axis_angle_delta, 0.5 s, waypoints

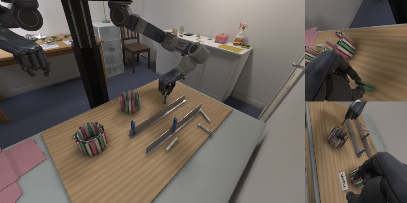R 404 -168 250, 0 0 -100, 36 93 0, 14, tips 15 26 124, 15 68 125, 7 44 74, -10 41 66, -21 39 59. L 452 305 80, 0 0 -100, 38 93 0, 1, tips 15 -34 124, 16 -56 125, 6 -44 72, -10 -40 64, -21 -39 58. Base. Camera 942 -14 473, -70 36 -61, 42 90 4

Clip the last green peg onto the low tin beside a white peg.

right position: 0.0 0.0 0.0; gripper: 1.5; thumb: 0.0 0.1 0.0; index: -0.1 0.0 0.0; middle: 0.0 0.0 0.0; ring: 0.0 0.0 -0.1; little: 0.0 0.0 0.0
left position: -0.2 -0.7 5.8; gripper: 0.0; thumb: 0.1 -1.4 -0.5; index: 0.2 1.3 -0.4; middle: 0.0 0.0 -0.6; ring: 0.0 0.0 -0.6; little: 0.1 -0.1 -0.4
base: 0.0 0.0 0.0
